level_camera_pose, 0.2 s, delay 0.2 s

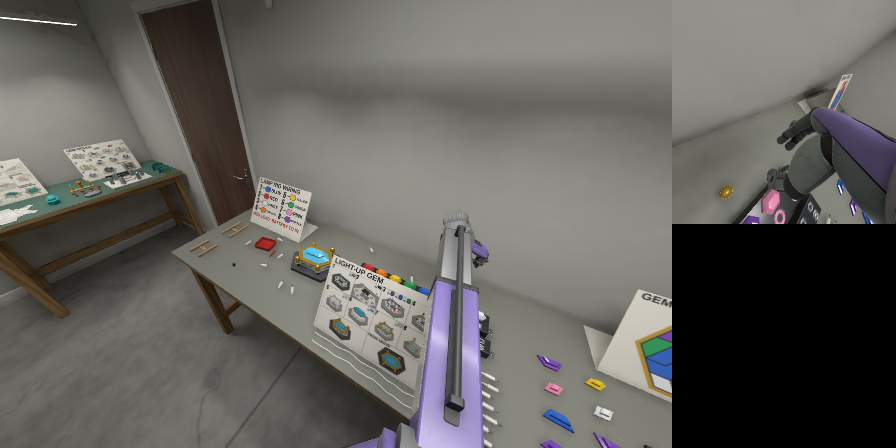R 533 641 647, 0 100 0, 99 0 -16, 38, tips 15 21 122, 24 74 123, 6 74 123, -9 32 78, -18 32 70. Base. Camera 1703, 0 57 82, 100 0 0
R633660412500600500599500484038t500500500i500500500m500500500r500500500l500500500 B500500500

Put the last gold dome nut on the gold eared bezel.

Rt499499501m500501500r500499499 B469445523
